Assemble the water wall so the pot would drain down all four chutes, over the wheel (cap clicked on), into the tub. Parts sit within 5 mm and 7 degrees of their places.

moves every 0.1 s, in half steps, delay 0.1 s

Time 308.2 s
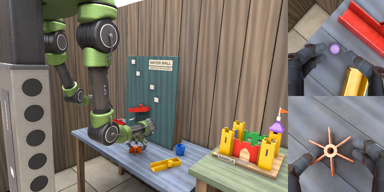C510 R496635530501585553600500499061t500460646i512538647m488538647e463570432 L423630653505591542599500489035t500527645i512474647m488474647e388557550

hold
hold
Rt500508500i500492500m500492500
Rt500512500i500488500m500488500
Rt500512500i500488500m500488500
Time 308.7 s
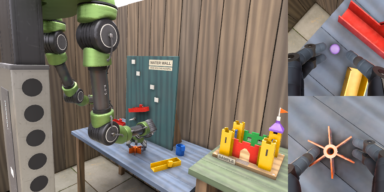C510 R496636530501585553600500499058t500462646i512537647m488537647e464570432 L423630653505591542599500489035t500527645i512474647m488474647e388557550

Rt500508500i500492500
Rt500510497i500492498m500493498
Rt500522492i500484495m500484495
Rt500532485i500475491m500475491
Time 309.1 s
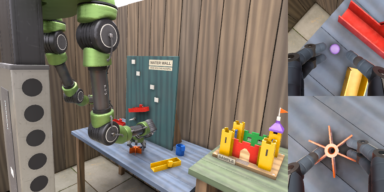C510 R496636530501585553600500499038t500472646i512527647m488527647e464570432 L423630653505591542599500489035t500527645i512474647m488474647e388557550

Ri500475491m500474491
R500490500t500530487i500473491m500472490
R500474500502498499500
R496460506500492491500
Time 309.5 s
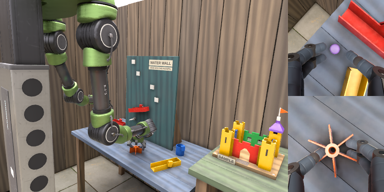C510 R496636530501585552600500499034t500476644i512526646m488527647e464570432 L423630653505591542599500489035t500527645i512474647m488474647e388557550

R488454517500484480500
R478462528500474467500
R470476540501464453500
R463488548503456444500
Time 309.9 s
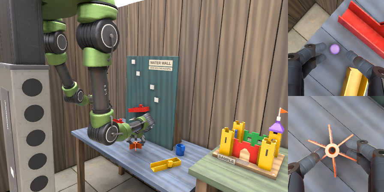C510 R495629533505585553599489507034t500476644i512526646m488527647e463570432 L423630653505591542599500489035t500527645i512474647m488474647e388557550

R459492554503450439500
R458492557503448439500
R458490557502448437500
R458486557501450436500
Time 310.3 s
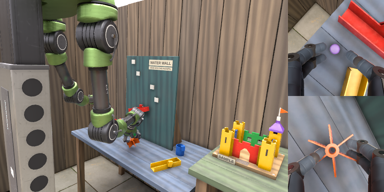C510 R488627542519580557583456534034t500476644i512526646m488527647e463570435 L423630653505591542599500489035t500527645i512474647m488474647e388557550

R459480559499452436500
R462472561498452435500
R465466562497452435500
R467462562497452435500
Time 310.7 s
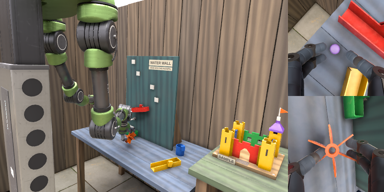C510 R482624553531570564547430554033t500476644i512526646m488527647e461569441 L423630653505591542599500489035t500527645i512474647m488474647e388557550

R465460562495452436500t500529488m500471489
R463462559490452436500
R460462556488454435500
R458464552488456435500
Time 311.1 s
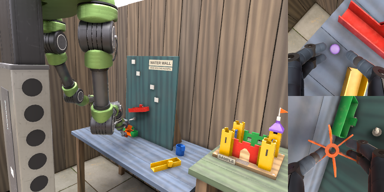C510 R476618565536560572499423564033t500476644i512526646m488527647e458567450 L423630653505591542599500489035t500527645i512474647m488474647e388557550

R458466548489460439500
R463468544492466444500
R470470540493472451500
R481476540495478460500
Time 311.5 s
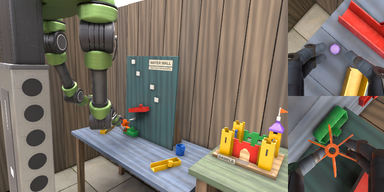C510 R469612574538551577456437564033t500476644i512526646m488526647e454565458 L423630653505591542599500489035t500527645i512474647m488474647e388557550

R496482539496484473500
R505488531498490486500
R508492516499496494500
hold
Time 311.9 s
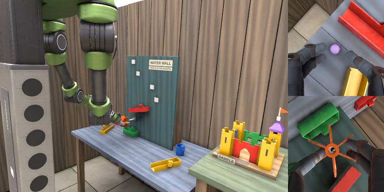C510 R467608582539546580438449560033t500476644i512526646m488526647e452562464 L423630653505591542599500489035t500527645i512474647m488474647e388557550

hold
hold
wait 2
R507500501505502496500
R513500505507502492500
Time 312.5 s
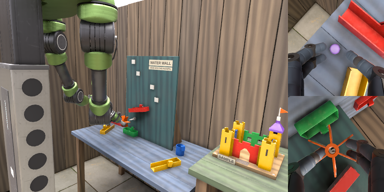C510 R467608582539546580437450560033t500476644i512526646m488526647e452562464 L423630653505591542599500489035t500527645i512474647m488474647e388557550

R518498505509502491500
R516498506508502494500
R515498509
R516498510
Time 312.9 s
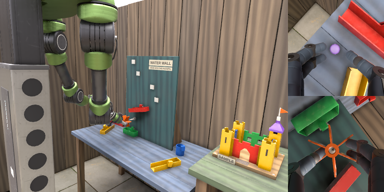C510 R470608584542541581436450558033t500476644i512526646m488526647e452562465 L423630653505591542599500489035t500527645i512474647m488474647e388557550

R514498511
R514498511
R512498512t500528489m500471488
R515498513
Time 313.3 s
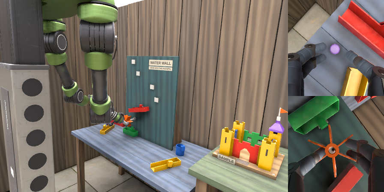C510 R473608586542540581436450558033t500476644i512526646m488526647e452561467 L423630653505591542599500489035t500527645i512474647m488474647e388557550

R517498518
R521498521
R523500522
R524500524
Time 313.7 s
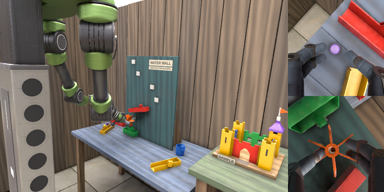C510 R476608589542540581436450558033t500475644i512526646m488526647e453559470 L423630653505591542599500488035t500527645i512474647m488474647e388557550

R523500522
R520500519
R512500512
hold
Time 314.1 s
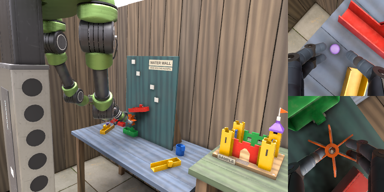C510 R480608594542540581436450558033t500475644i512526646m488526647e454557474 L423630653505591542599500489035t500527645i512474647m488474647e388557550

R502500499
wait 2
R502500499t500515495i500486496m500484495
Rt500501500i500499500m500499500
Rt500499500i500502500m500501500
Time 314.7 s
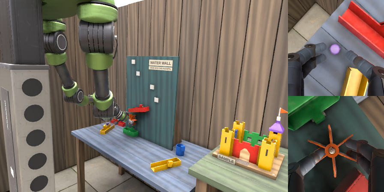C510 R481608594542540582435450558034t500475644i512525646m488527647e454556475 L423630653505591542599500489035t500527645i512474647m488474647e388557550

Rt500498500i500503500m500502500
R499498498t500497500i500503500m500503500
Rt500491500i500507500m500508499
Rt500485501i500513500m500513499
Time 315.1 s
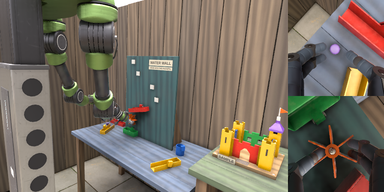C510 R481608594542540581436450558041t500472644i512529646m488530647e454556475 L423630653505591542599500489035t500527645i512474647m488474647e388557550

R497498495i500510501m500509500
R488498484t500494501i500505500m500504500
R479498468501502502500i500501500
R479500446504510509500
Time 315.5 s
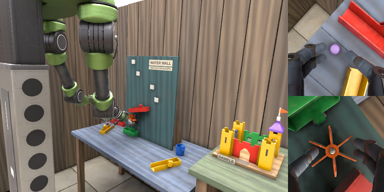C510 R479608593542540581436450558064t500459645i512539647m488540647e454557475 L423630653505591542599500489035t500527645i512474647m488474647e388557550

R489504428509518520500
R513510415515530533500
R538512410518542544500
R554512407522550552500
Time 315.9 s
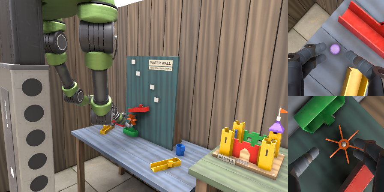C510 R479609581547541578451438562064t500459646i512539646m488540647e454562465 L423630653505591542599500488035t500527645i512474647m488474647e388557550

R559512409522552556500
R561512408522554558500
R560512411524554557500
R560512411523556555500
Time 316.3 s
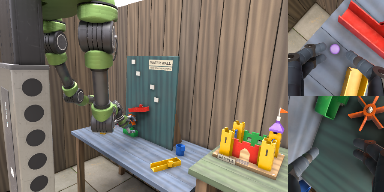C510 R489612564555549568496421561064t500459646i512539646m488540647e458567452 L423630653505591542599500488035t500527645i512474647m488474647e388557550

R562512414525556554500
R567514416526558552500
R571518419529558548500
R575520419530560546500
